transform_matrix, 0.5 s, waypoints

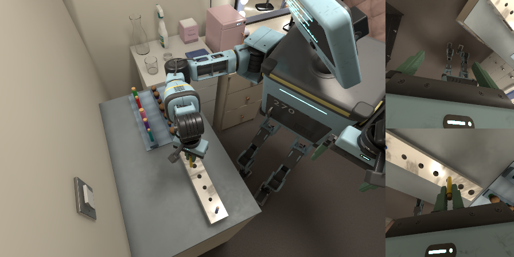R 519 -189 142, 0 0 -100, 33 -94 0, 12. L 362 180 343, 0 0 -100, 0 -100 0, 110. Base. Camera 758 58 818, -41 -40 -82, -69 73 -1
right matrix: 0.942 0.335 -0.004 0.519 0.335 -0.942 -0.005 -0.189 -0.005 0.003 -1.000 0.142; gripper: 0.012
left matrix: 1.000 0.001 -0.002 0.362 0.001 -1.000 0.001 0.180 -0.002 -0.001 -1.000 0.343; gripper: 0.110
base: 0.000 0.000 0.000

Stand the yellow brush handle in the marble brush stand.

right matrix: 0.942 0.335 0.000 0.551 0.335 -0.942 -0.002 -0.073 -0.001 0.001 -1.000 0.130; gripper: 0.000
left matrix: 1.000 0.001 -0.002 0.362 0.001 -1.000 0.000 0.180 -0.002 0.000 -1.000 0.343
